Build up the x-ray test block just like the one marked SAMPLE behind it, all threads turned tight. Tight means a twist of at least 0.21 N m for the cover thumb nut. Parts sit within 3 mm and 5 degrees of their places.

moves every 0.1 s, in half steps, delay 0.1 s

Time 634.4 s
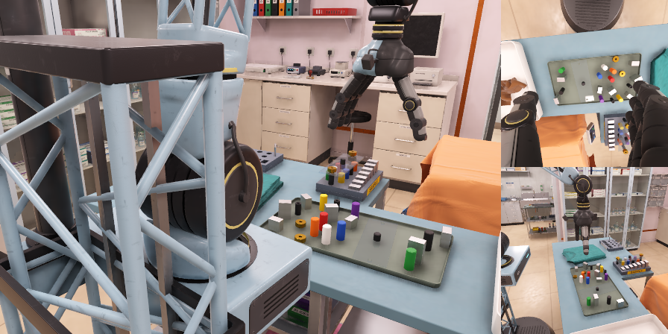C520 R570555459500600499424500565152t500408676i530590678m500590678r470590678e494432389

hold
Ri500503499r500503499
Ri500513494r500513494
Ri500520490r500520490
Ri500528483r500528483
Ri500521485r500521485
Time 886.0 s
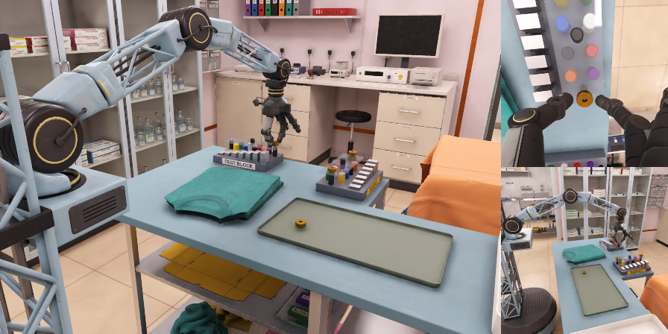C520 R526613627501600505555496584037t500468675i530625657m500529678r470625657e456508537

R500504500500408498500
R502500500500408500500
R500498500500408500500
R502502500500418500500t500502500m500497500
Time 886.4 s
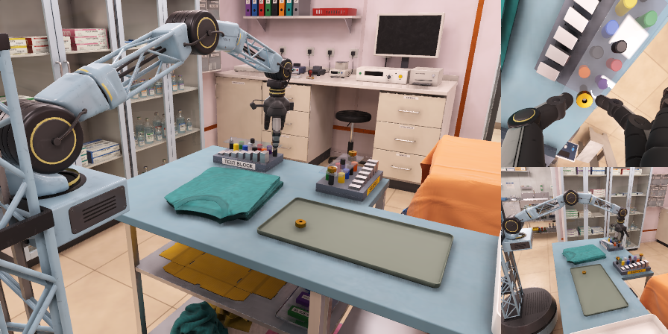C520 R526613627498600504492496600037t500468675i530625657m500529678r470625657e461510535

R500500500500432500500t500504500m500495500
R500500500500454500500
R500500500500478500500t500504500m500495500
Rt500504500m500495500
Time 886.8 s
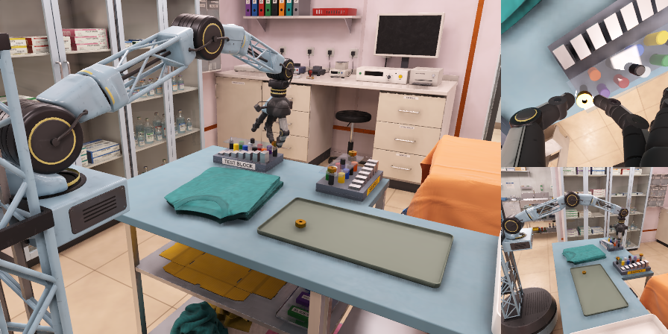C520 R526614627496600503452496588030t500472675i530625657m500525678r470625657e465512533

Rt500504500m500499500
Rt500504501m500501500
R500500500500504500500t500501500m500495499
R500500500500520500500t500506498i500496503m500485495r500496503
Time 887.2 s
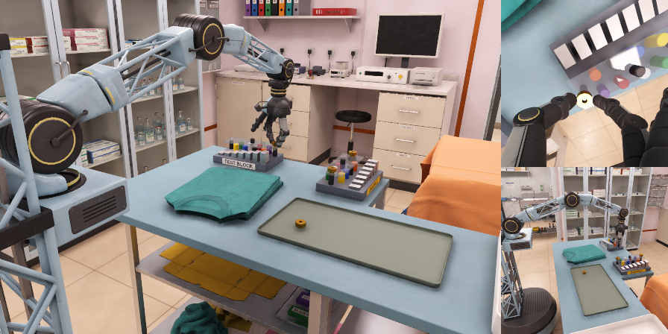C520 R526613627497600503452496587026t500475676i530625657m500524678r470625657e465512533

R500500500500542500500t500511496i500493506m500477492r500493506e485490505
R500500498500568500500t500513495i500493506m500477491r500493506
R500500498500584500500t500514495i500492506m500477491r500492506
R500500498500590502500i500492506r500492506
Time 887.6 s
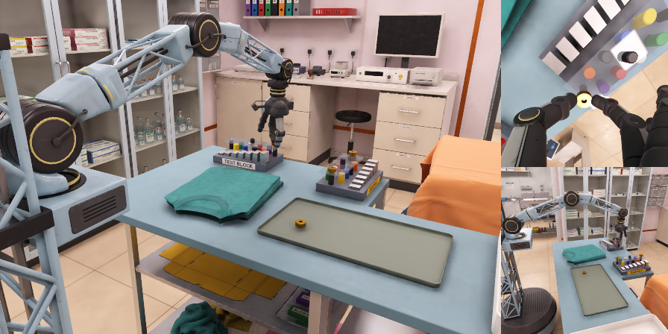C520 R526614627498600504484496599022t500476675i530618663m500521678r470618663e462511534

R500500498500592502500i500492506r500492506
R500500498500592500500i500492505r500492505
R500500498500592500500i500492505r500492505
R500500498500592500500i500493504r500493504
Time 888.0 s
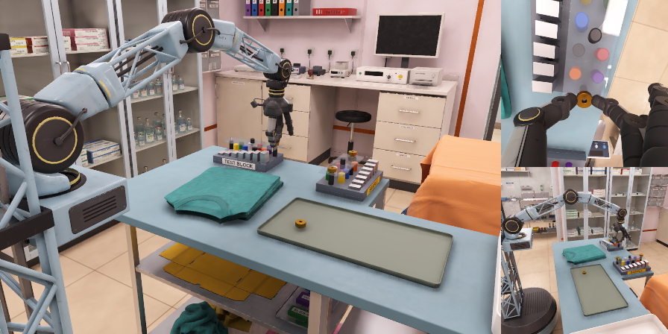C520 R526613627501600504546496588022t500476675i530608670m500521678r470608670e458509537

R500500498500592502500i500492504r500492504
R500500498500592502500
R500500498500592502500i500494503r500494503
R500500498498592500500i500494502r500495502
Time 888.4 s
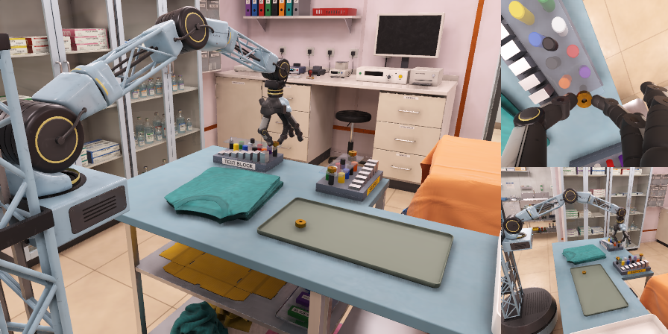C520 R526613627503600504591496542022t500476675i530600674m500521678r470599674e453509540

R500500498498592500500
R500500498498592500500
R500500498500592502500
R500500498500592502500
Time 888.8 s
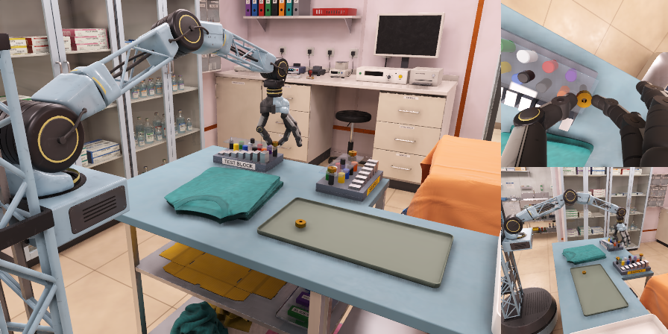C520 R526613627505600500598496479022t500476675i530594676m500521678r470595676e449512543

R500500498500592500500
R500500498498592500500e487526516
R500500500500590502500
R500500500500588502500
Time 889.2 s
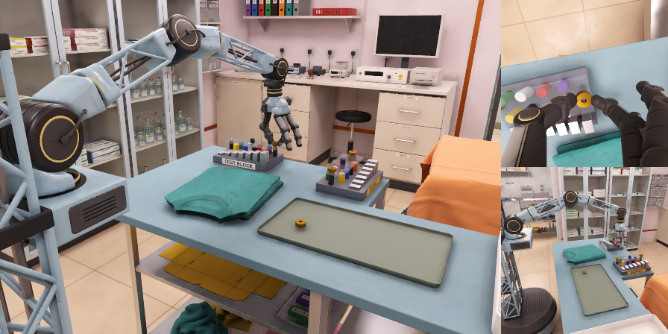C520 R526613627504600498565496424022t500475675i530594676m500521678r470595676e447516546

R500500498500588502500
R502500500498588500500
R502500500500588500500
R502500500500588500500
